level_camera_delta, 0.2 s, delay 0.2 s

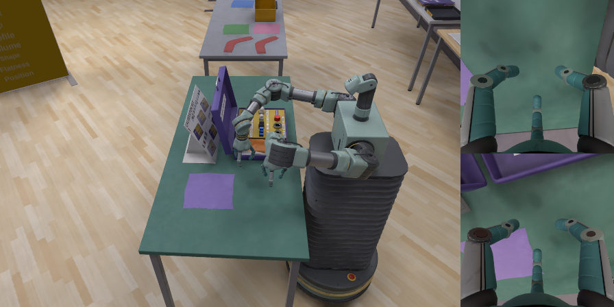R 21 1263 1399, 0 100 0, 67 0 -74, 68, tips 0 -42 147, 37 21 147, -36 21 147. L 166 1254 1243, 0 100 0, 96 0 28, 68, tips 0 42 147, 36 -21 146, -36 -21 147. Base. Camera 1354, -2 66 75, 100 4 0

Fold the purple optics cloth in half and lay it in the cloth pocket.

R480509490502531501501t500500500i500500500m500500500 L439507453500491501500t500500500i500500500m500500500 B500500500
